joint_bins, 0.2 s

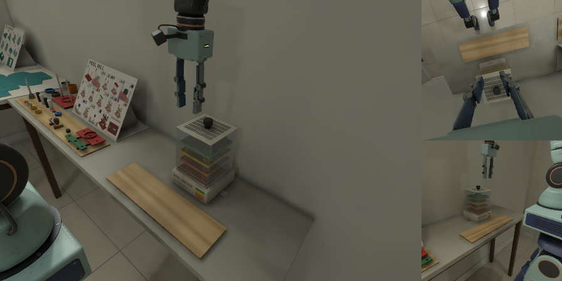R joints -8 11 -8 102 2 66 -1, 468 10 1152, 1 0 -100, -2 100 0, 46. Torso joints 414. Base. Camera 43 -376 1401, 69 49 -54, 62 -78 8

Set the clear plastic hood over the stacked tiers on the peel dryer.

127 112 129 148 126 124 130 84 128 128 128 128
